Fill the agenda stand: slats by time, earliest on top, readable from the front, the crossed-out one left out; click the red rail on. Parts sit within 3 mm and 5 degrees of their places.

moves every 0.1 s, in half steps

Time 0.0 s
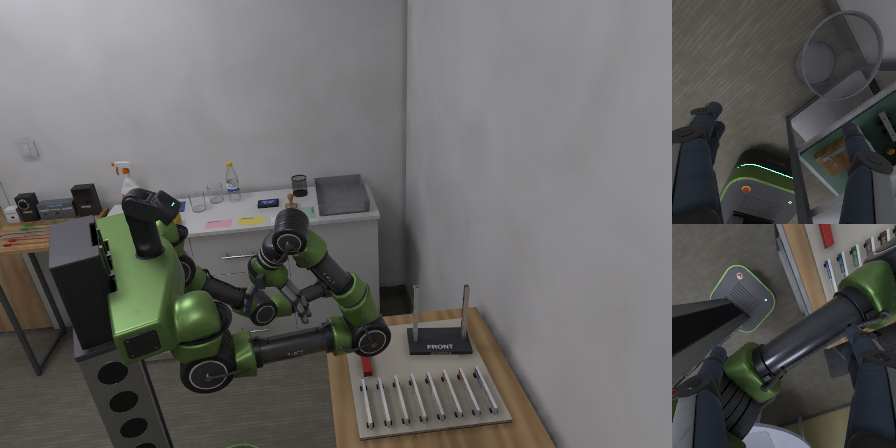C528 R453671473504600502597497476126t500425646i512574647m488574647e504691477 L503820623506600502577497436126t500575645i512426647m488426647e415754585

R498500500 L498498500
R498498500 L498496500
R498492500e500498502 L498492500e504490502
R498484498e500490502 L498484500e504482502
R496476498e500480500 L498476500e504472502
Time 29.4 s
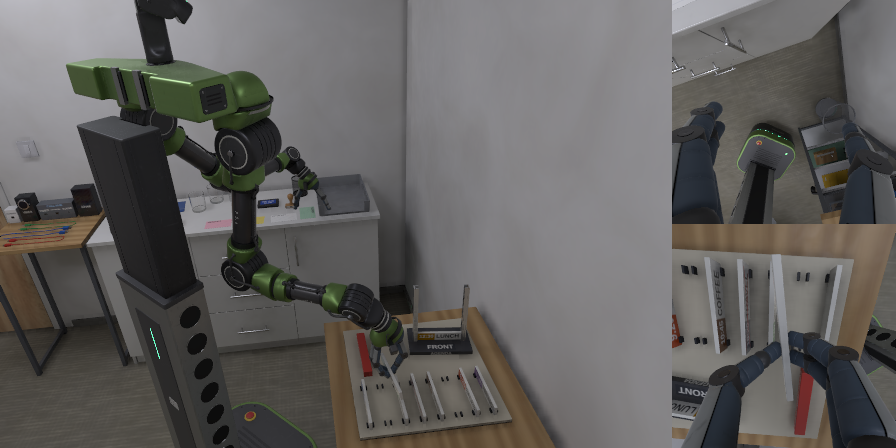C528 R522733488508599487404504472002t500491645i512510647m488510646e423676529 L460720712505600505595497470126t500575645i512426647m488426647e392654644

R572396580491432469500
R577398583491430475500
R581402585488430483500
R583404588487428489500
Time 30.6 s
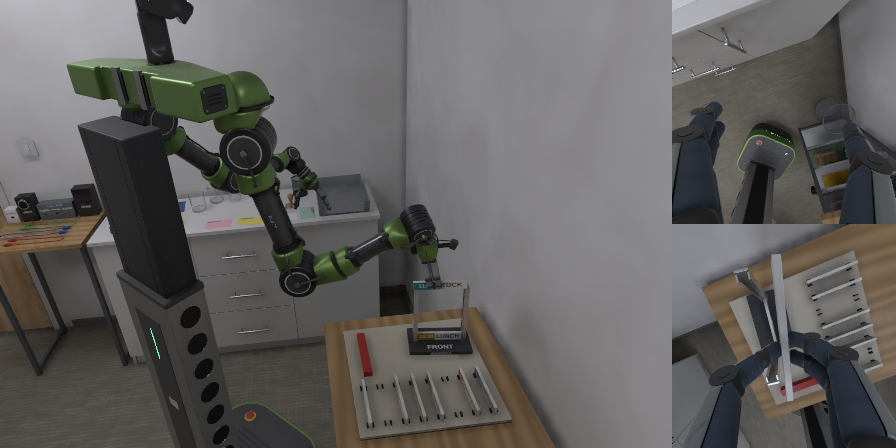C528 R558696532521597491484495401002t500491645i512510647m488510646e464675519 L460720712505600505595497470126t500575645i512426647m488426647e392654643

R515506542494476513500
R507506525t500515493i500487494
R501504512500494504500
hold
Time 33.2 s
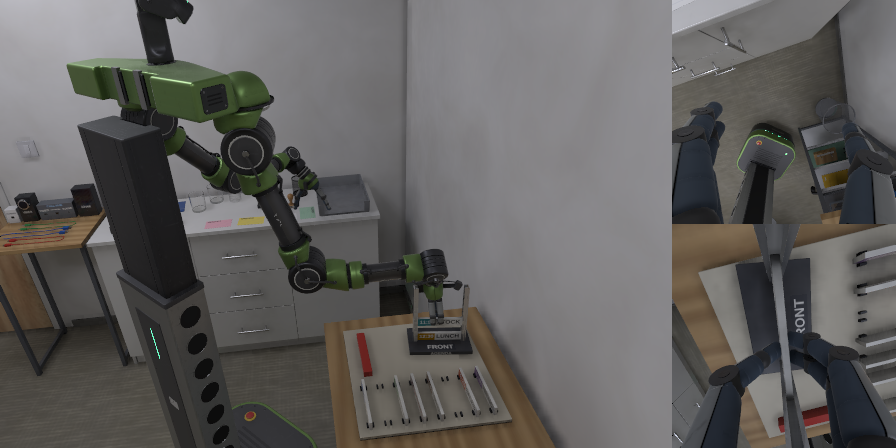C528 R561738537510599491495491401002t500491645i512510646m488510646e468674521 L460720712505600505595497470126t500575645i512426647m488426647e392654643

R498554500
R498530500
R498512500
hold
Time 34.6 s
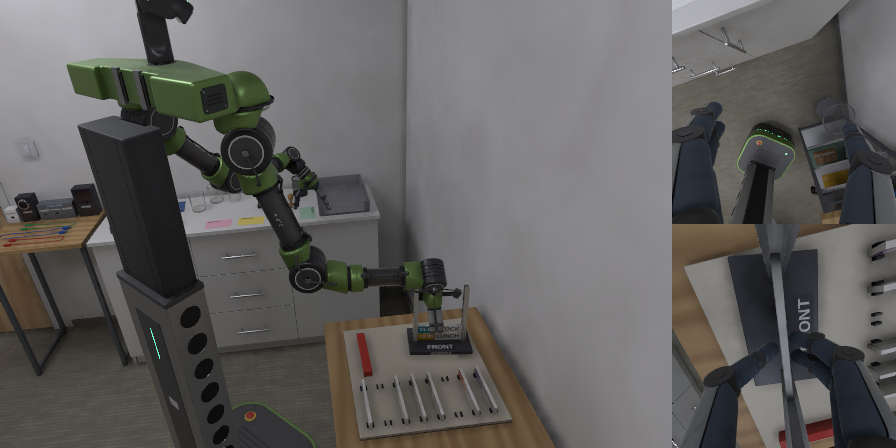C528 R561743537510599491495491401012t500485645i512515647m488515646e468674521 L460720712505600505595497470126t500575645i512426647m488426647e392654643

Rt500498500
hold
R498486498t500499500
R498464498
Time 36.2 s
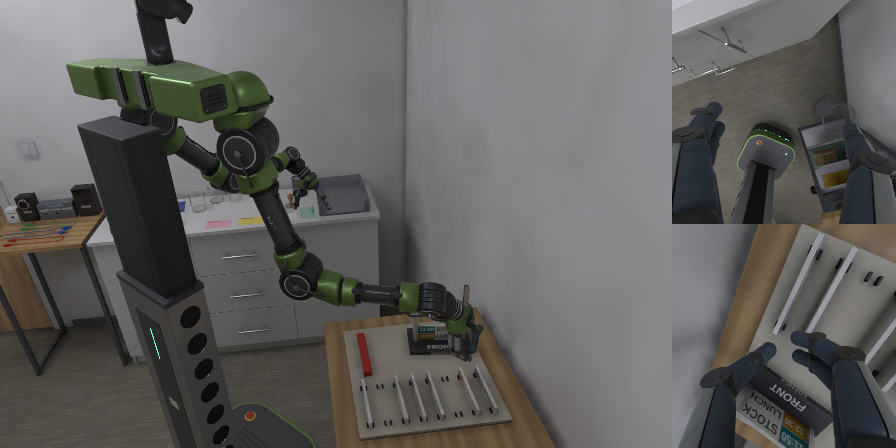C528 R578738499524596489417515447015t500483645i512516647m488516647e464675515 L460720712505600505595497470126t500575645i512426647m488426647e392654643

R549536401493584529500
R545532419486572533500
R535528437485558530500
R525524456485542525500
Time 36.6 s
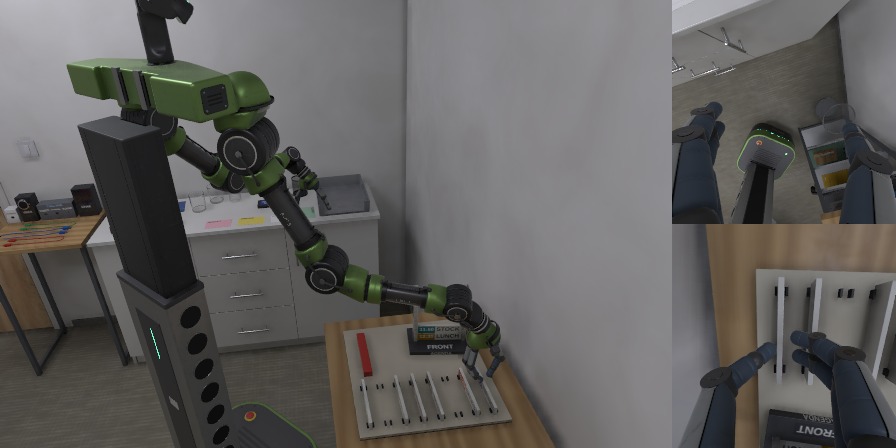C528 R584744486501598479402497482015t500483645i512516647m488516647e482668511 L460720712505600505595497470126t500575645i512426647m488426647e392654643

R515518473488528517500
R506510487
hold
hold
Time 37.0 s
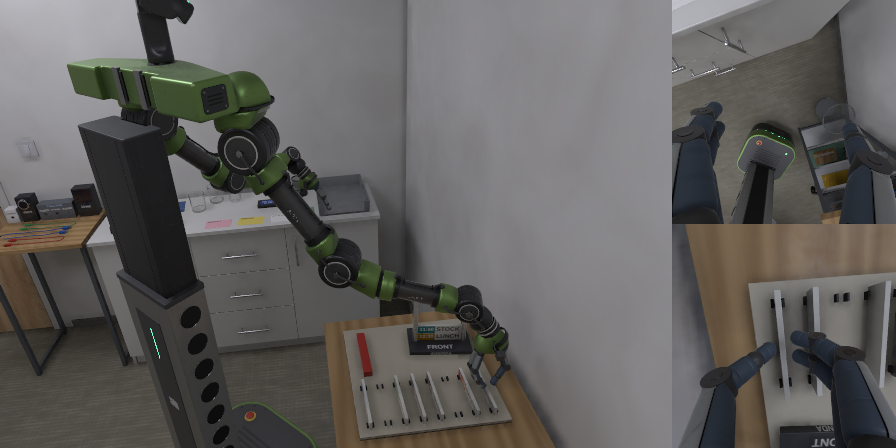C528 R586746483493597475401491491015t500483645i512516647m488516647e490664510 L460720712505600505595497470126t500575645i512426647m488426647e392654643

hold
hold
R499500506
R499504510
R499514510
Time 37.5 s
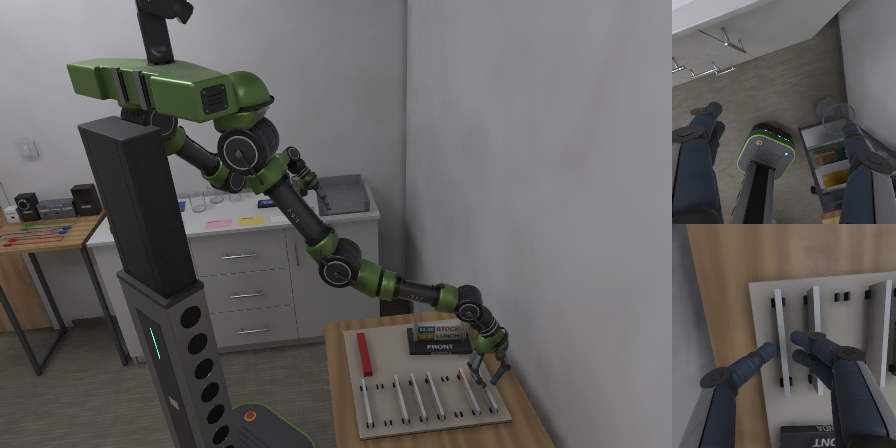C528 R586746484494597475401491491015t500483645i512516647m488516647e491663511 L460720712505600505595497470126t500575645i512426647m488426647e392654643

R497524506
R498532502
R498532500
R498528500
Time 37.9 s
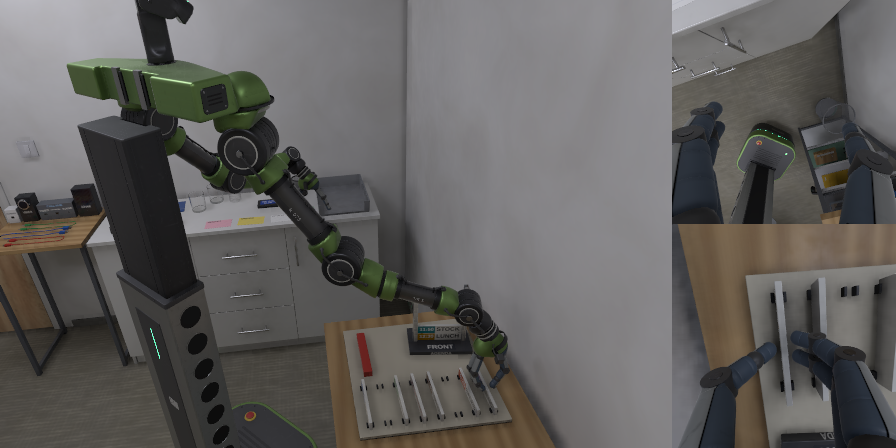C528 R586751485493597475401491491015t500483645i512516647m488516647e493662511 L460720712505600505595497470126t500575645i512426647m488426647e392654643

R498520500
hold
hold
hold
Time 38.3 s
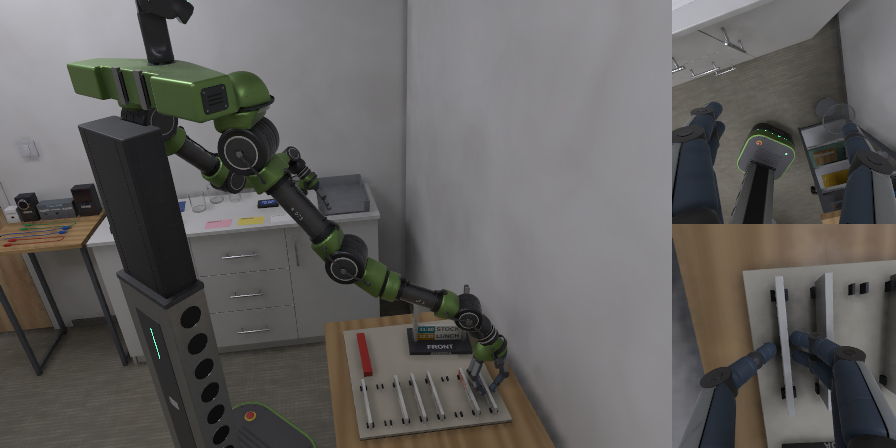C528 R586753485494597475401491491015t500483645i512516647m488516647e495661510 L460720712505600505595497470126t500575645i512426647m488426647e392654643

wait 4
R496496500
hold
hold
hold
Rt500504500i500496500m500496500
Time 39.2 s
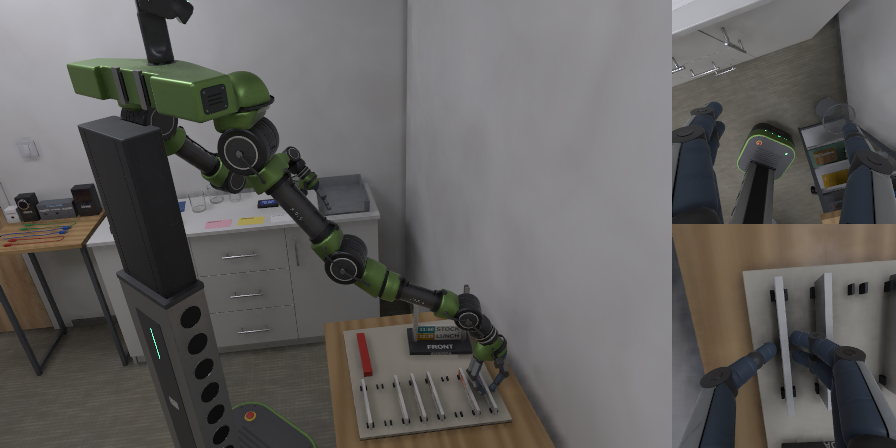C528 R586753485494597475401491491015t500483645i512516647m488516647e495661510 L460720712505600505595497470126t500575645i512426647m488426647e392654643

Rt500505500i500495500m500495500
Ri500495500
Rt500505500i500495500m500495500
Rt500505500i500495500m500495500
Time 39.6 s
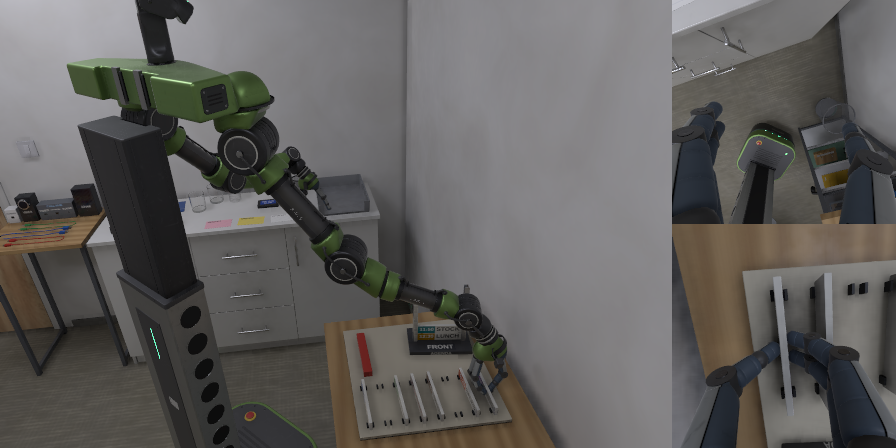C528 R586753485494597475401491491006t500488646i512511647m488511647e495661510 L460720712505600505595497470126t500575645i512426647m488426647e392654643

Rt500499500i500499500m500495500
Rt500504498i500497498m500497498
Rt500510495i500492496m500493496
Rt500516492i500488495m500490495
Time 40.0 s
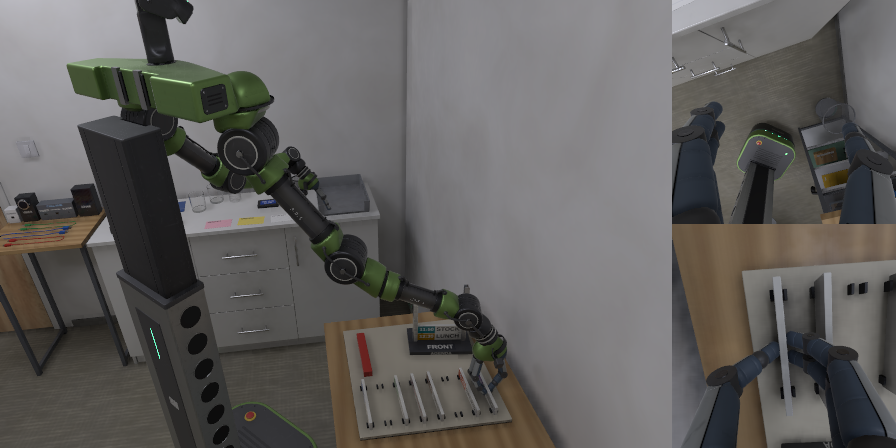C528 R586753485494597475401491491003t500489645i512510646m488509646e495661510 L460720712505600505595497470126t500575645i512426647m488426647e392654643

Rt500516492i500488495m500489495
R498494500t500515493
R498476500
R496452502500498498500t500514494
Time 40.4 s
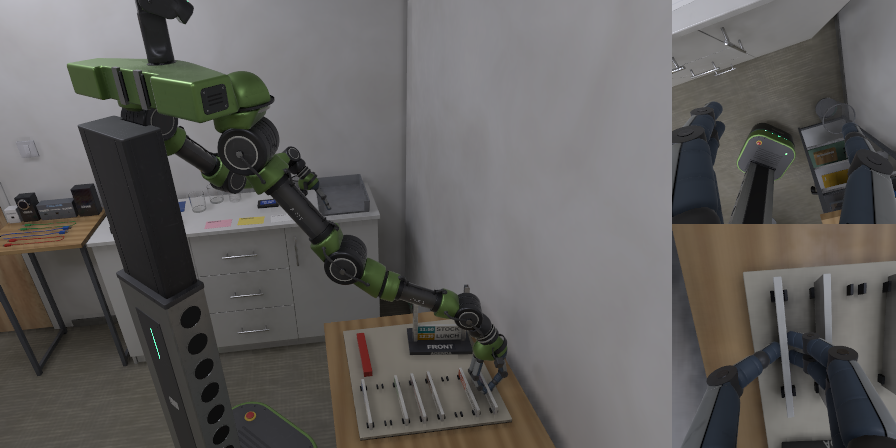C528 R586752485494597475401491491002t500490644i512510646m488509646e494661510 L460720712505600505595497470126t500575645i512426647m488426647e392654643

R491420511505490492500
R483394524510476485500
R473380545515458473500
R463376562516442466500
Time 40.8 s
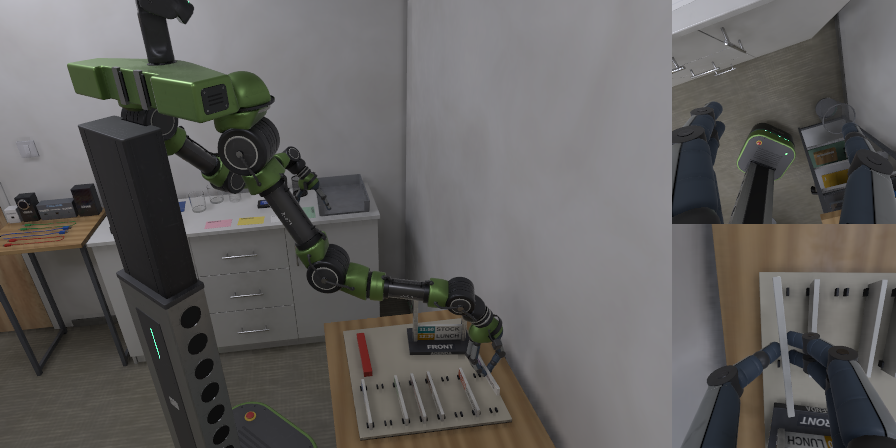C528 R584737489505598480403501478002t500490645i512510646m488509646e482668512 L460720712505600505595497470126t500575645i512426647m488426647e392654643

R455380580512428465500
R454382589508422467500
R455386598499418474500
R456392602494418479500
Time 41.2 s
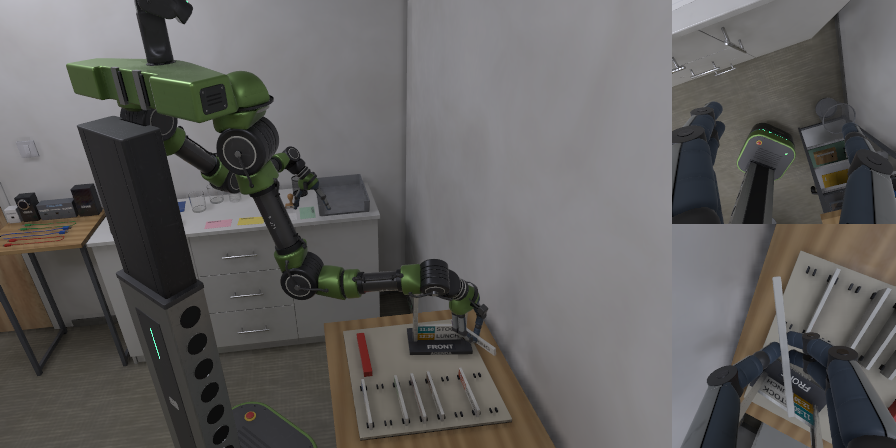C528 R578718503528595490421517441002t500490645i512510646m488509646e465675515 L460720712505600505595497470126t500575645i512426647m488426647e392654643

R456396606487418489500
R456400610480418496500
R454406610475418503500
R454416610473420507500
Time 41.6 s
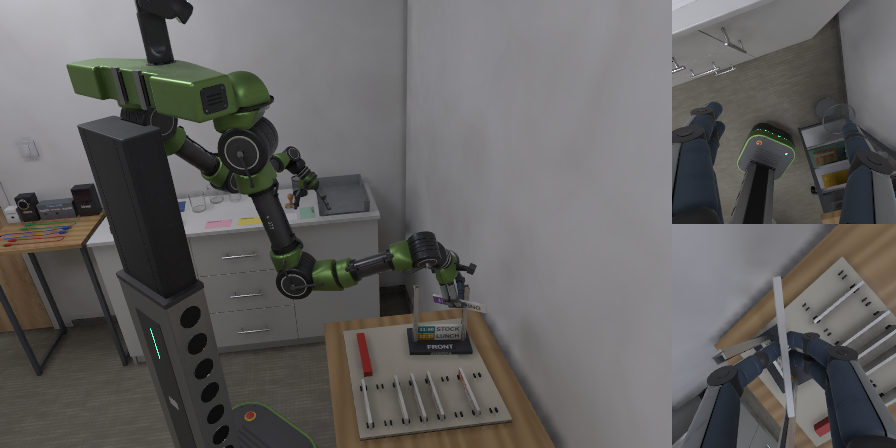C528 R572705518534594493450512414002t500490645i512510646m488509646e461676517 L460720712505600505595497470126t500575645i512426647m488426647e392654644

R456432602473426511500
R460452592472434513500
R466474571476448513500
R474490551483462510500
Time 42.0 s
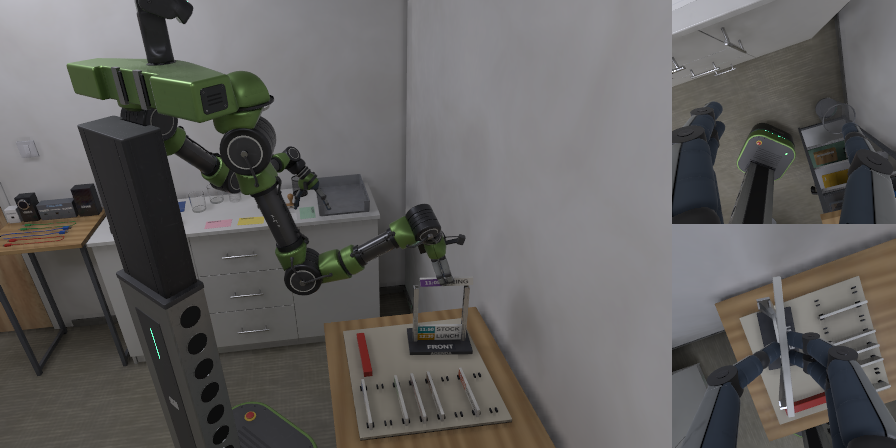C528 R566696534531595491487495401002t500490645i512510646m488509646e465675520 L460720712505600505595497470126t500575645i512426647m488426647e392654643

R483500530489478507500
R490502517495488506500
hold
hold
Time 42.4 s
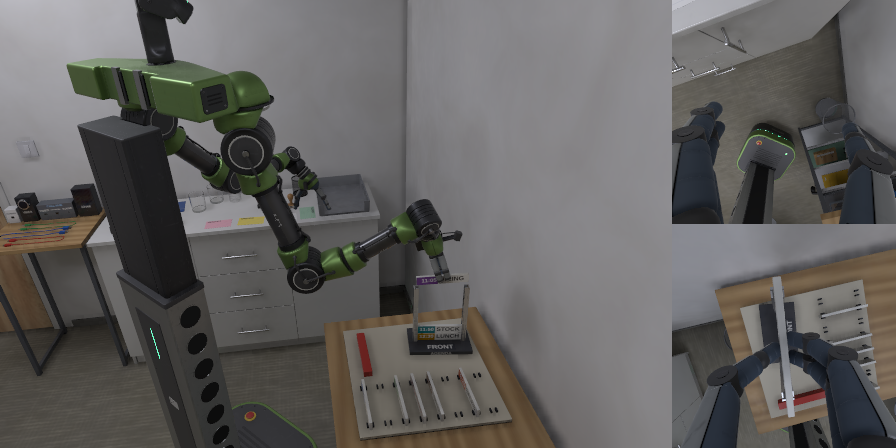C528 R564696537529595490494491401002t500490645i512510646m488509646e467674521 L460720712505600505595497470126t500575645i512426647m488426647e392654643

R498498500500498500500
hold
hold
hold
R496506500500502500500
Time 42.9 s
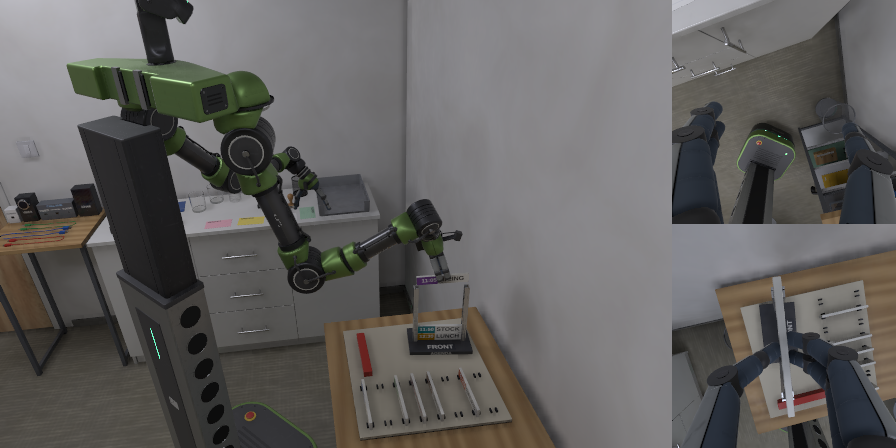C528 R564696537529595490495491401002t500490645i512510646m488509646e467674521 L460720712505600505595497470126t500575645i512426647m488426647e392654643

R496512500
R496520500500502498500
R496522500
R494524499
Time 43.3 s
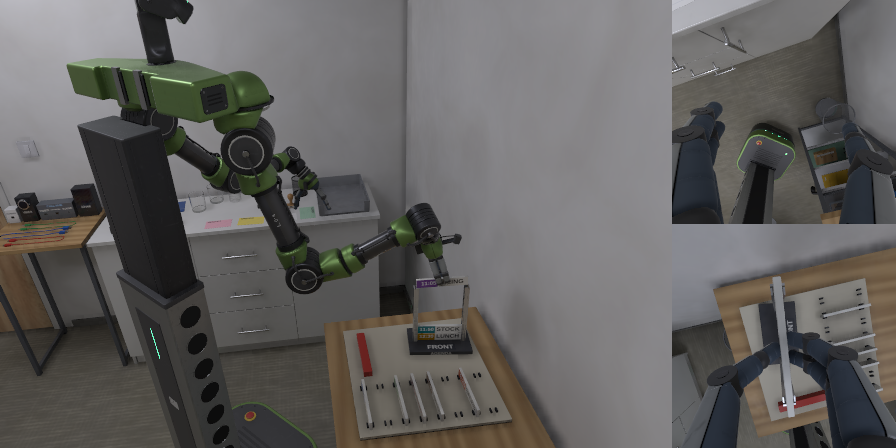C528 R564699537530595490494491401002t500490645i512510646m488509646e466675521 L460720712505600505595497470126t500575645i512426647m488426647e392654643

R492524499500500500500
R494526499500500504500
R498530498501500508500
R502542498501500510500
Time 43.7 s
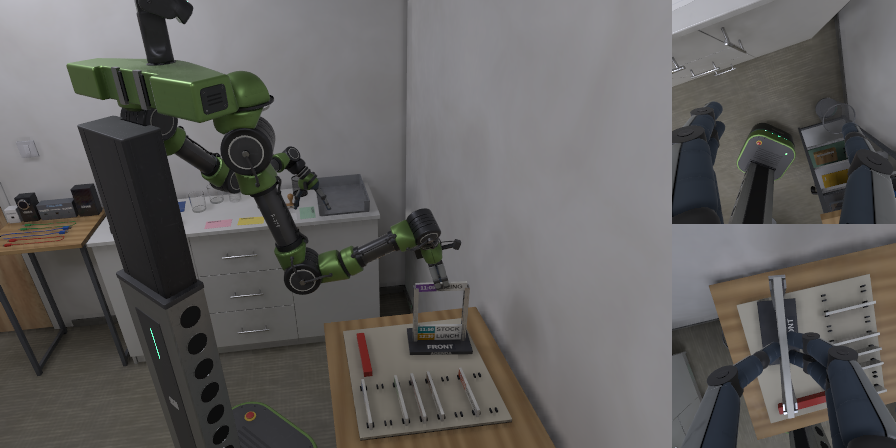C528 R564704537527596490494491401002t500490645i512510646m488509646e465675521 L460720712505600505595497470126t500575645i512426647m488426647e392654643

R500560498
R500580500499500506500
R498598500
R498608500
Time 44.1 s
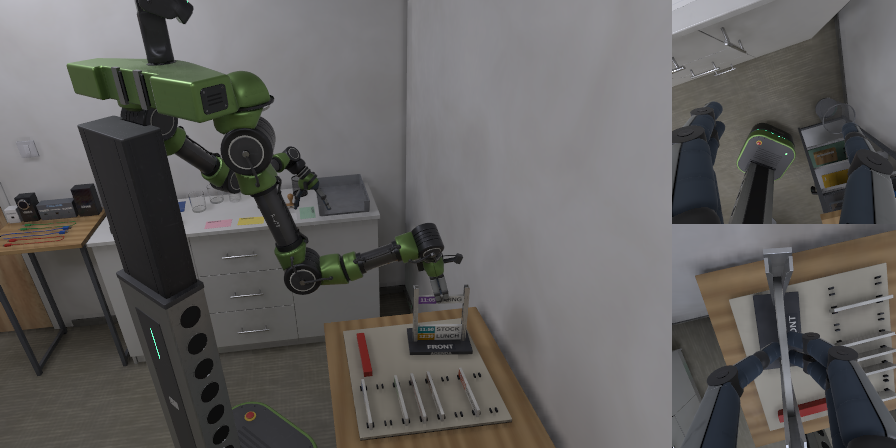C528 R564717537524597490495491401002t500490645i512510646m488509646e465675521 L460720712505600505595497470126t500575645i512426647m488426647e392654643

R496612498
R496602498
R496586498
R498560500
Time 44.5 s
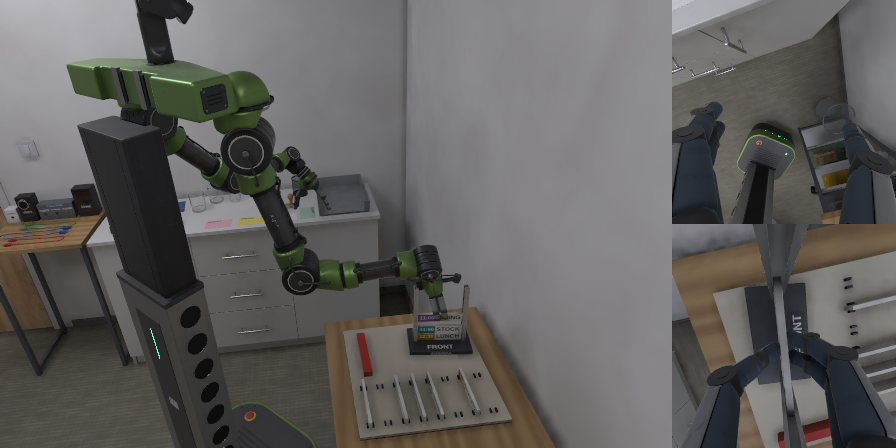C528 R564733537524597490495491401002t500490645i512510646m488509646e463675521 L460720712505600505595497470126t500575645i512426647m488426647e392654643

R498534500
Rt500513494i500487494m500488495
hold
hold
hold
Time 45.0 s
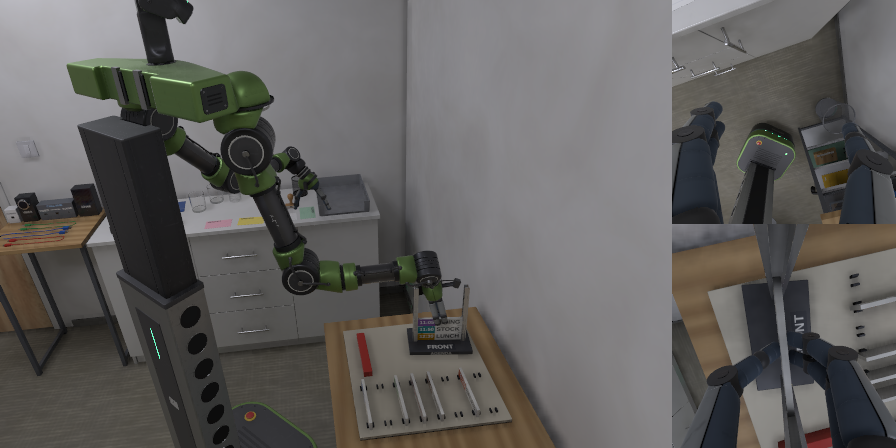C528 R564736537524597490495491401003t500489645i512510646m488510646e463675521 L460720712505600505595497470126t500575645i512426647m488426647e392654643

Rt500507497i500494497m500494497
Rt500501500i500499500m500499500
Rt500498500i500502500m500502500
Rt500497500i500503500m500503500
Rt500496500i500504500m500504500
hold
Ri500503500m500503500
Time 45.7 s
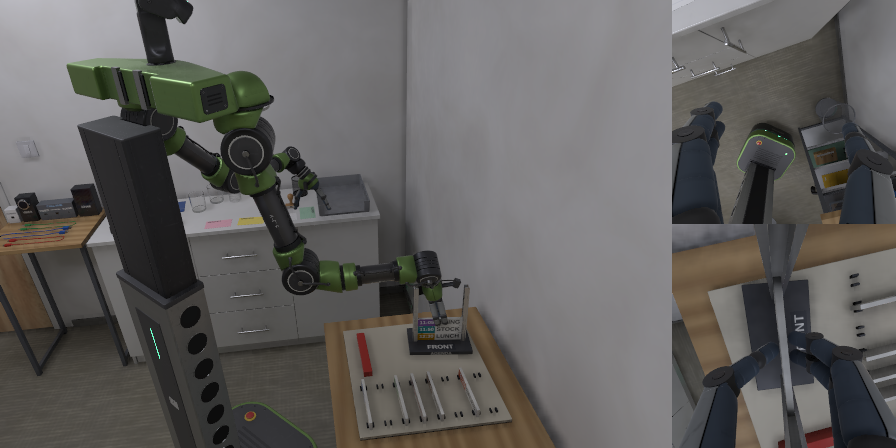C528 R564736537524597490495491401011t500485645i512514647m488513646e463675521 L460720712505600505595497470126t500575645i512426647m488426647e392654643

Rm500502500
R498488500t500499500
R498468500t500499500i500501500m500501500
R497448490504506498500
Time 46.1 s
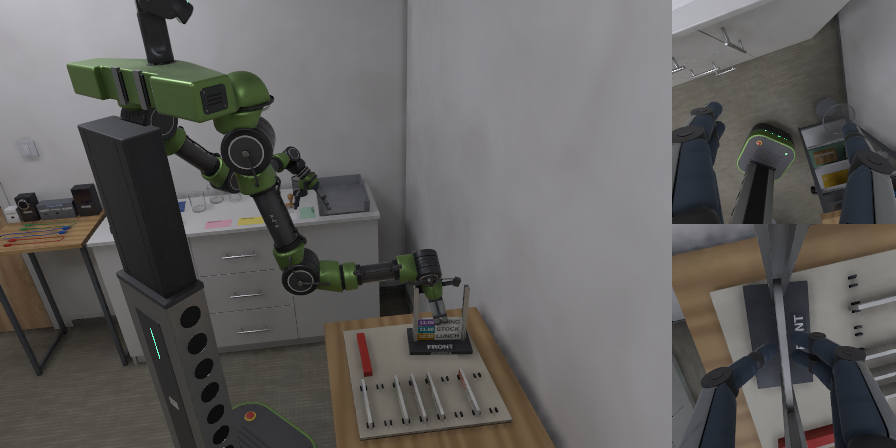C528 R564734537524597490495491401014t500484645i512515646m488515646e463675521 L460720712505600505595497470126t500575645i512426647m488426647e392654643

R499432472509516495500
R496440441515534490500t500499500
R492462409520552484500
R485490386524568481500
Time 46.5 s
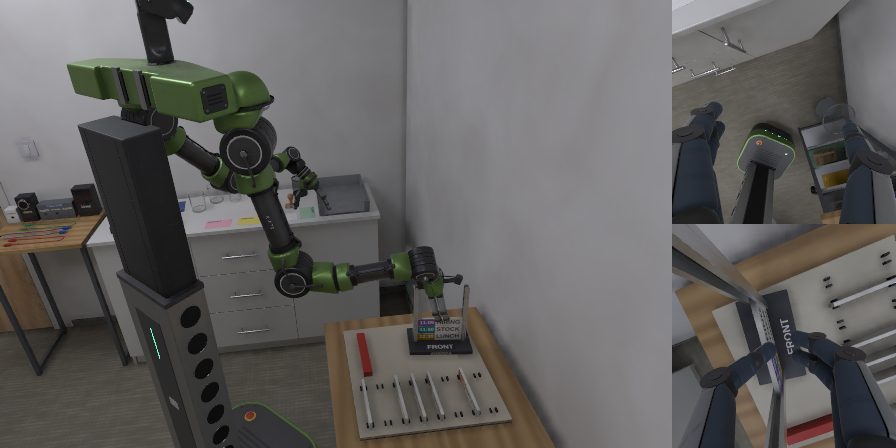C528 R564725528528596493476500403015t500483645i512516647m488516646e459676519 L460720712505600505595497470126t500575645i512426647m488426647e392654643

R476510375526576481500
R470524372524580483500
R464534373521582490500
R463540377514584498500
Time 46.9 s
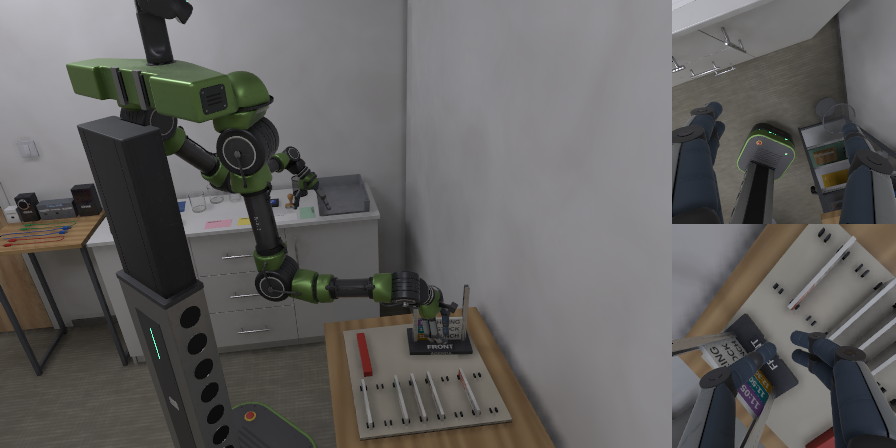C528 R560729508532594493438515423016t500483645i512516647m488516646e448678518 L460720712505600505595497470126t500575645i512426647m488426647e392654643

R463544379509586507500
R466548386500586514500
R470548392492586521500
R474548407485578527500
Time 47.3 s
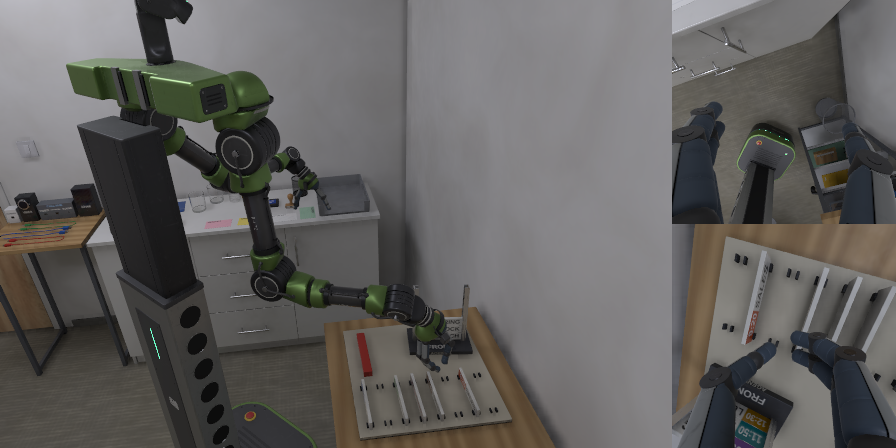C528 R554737490518597482409509459016t500483645i512516647m488516646e445678519 L460720712505600505595497470126t500575645i512426647m488426647e392654644

R481544421479568528500
R485540440479554526500
R489538458480540520500
R493530473485526512500
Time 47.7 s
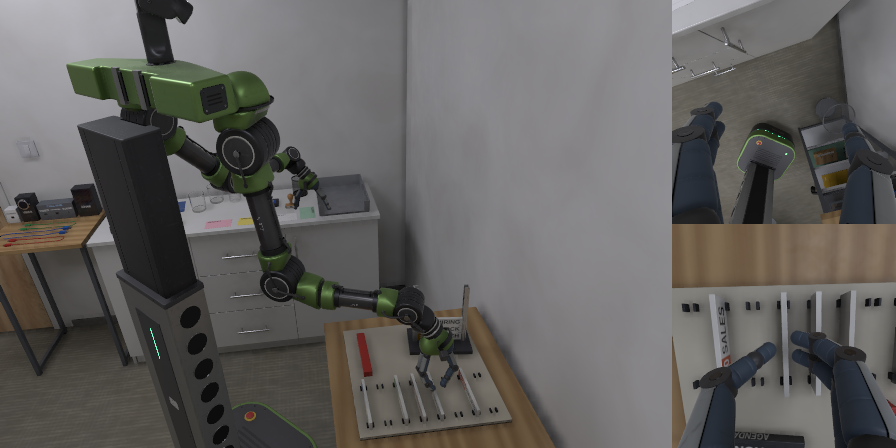C528 R551744480498595469401494487016t500483645i512516647m488516646e451677517 L460720712505600505595497470126t500575645i512426647m488426647e392654644

hold
hold
hold
hold
R498500500
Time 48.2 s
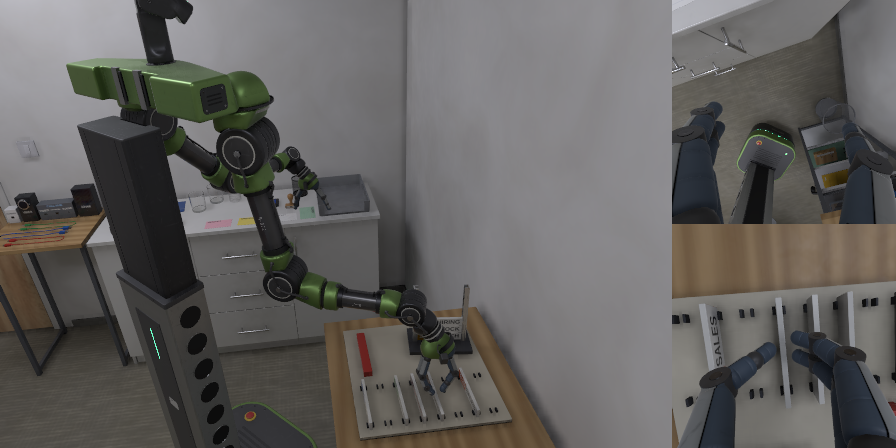C528 R551745479495594467401492491016t500483645i512516647m488516646e453677517 L460720712505600505595497470126t500575645i512426647m488426647e392654643

hold
R498502504
R499506506500500502500
R497516508
